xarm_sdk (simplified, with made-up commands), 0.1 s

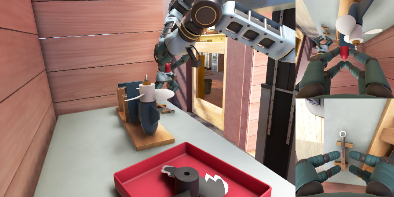R 271 -339 77, 0 0 -100, 98 20 0, 17, tips 19 -17 109, 19 16 109, -19 17 109, -19 -17 109. L 373 -63 277, 19 -76 -62, 97 24 0, 17, tips 18 16 131, 19 -17 131, -19 -6 131, -19 6 131. Base. Camera 605 536 355, -26 -92 -29, -96 29 -7
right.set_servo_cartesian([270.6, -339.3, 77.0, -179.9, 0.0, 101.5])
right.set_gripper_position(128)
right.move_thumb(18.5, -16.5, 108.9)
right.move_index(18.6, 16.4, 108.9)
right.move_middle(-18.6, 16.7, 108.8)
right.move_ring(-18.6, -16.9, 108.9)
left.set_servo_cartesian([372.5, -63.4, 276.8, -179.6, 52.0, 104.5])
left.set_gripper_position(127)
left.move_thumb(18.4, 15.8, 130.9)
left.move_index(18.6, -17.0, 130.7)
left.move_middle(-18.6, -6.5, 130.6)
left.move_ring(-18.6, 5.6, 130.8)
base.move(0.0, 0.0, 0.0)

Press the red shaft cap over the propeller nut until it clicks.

right.set_servo_cartesian([270.7, -338.9, 77.0, -179.9, 0.0, 101.6])
right.move_thumb(18.5, -16.3, 108.9)
right.move_index(18.6, 16.7, 109.0)
right.move_middle(-18.6, 16.9, 108.9)
right.move_ring(-18.6, -16.8, 108.8)
left.set_servo_cartesian([413.1, -95.2, 295.2, -180.2, 52.2, 101.5])
left.set_gripper_position(10)
left.move_thumb(18.4, 7.8, 127.9)
left.move_index(18.6, -5.0, 126.7)
left.move_middle(-18.6, 4.5, 125.6)
left.move_ring(-18.6, -5.4, 124.8)
base.move(0.1, 0.0, 0.0)
